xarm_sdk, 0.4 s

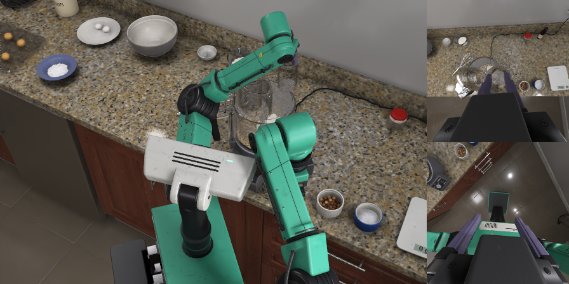R 270 28 572, 0 0 -100, 0 -100 0, 80. L 437 515 536, 33 39 -86, 75 -66 0, 28. Camera -26 -650 1611, 13 65 -75, 97 -24 -4
right.set_servo_cartesian([269.8, 27.8, 572.3, -179.9, 0.2, 0.0])
right.set_gripper_position(850)
left.set_servo_cartesian([437.0, 514.8, 535.9, -179.7, -30.6, 48.7])
left.set_gripper_position(297)

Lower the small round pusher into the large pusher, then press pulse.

right.set_servo_cartesian([269.8, 28.4, 572.3, -179.9, 0.0, 0.0])
left.set_servo_cartesian([370.6, 586.7, 530.9, -179.8, -31.9, 54.1])
left.set_gripper_position(360)
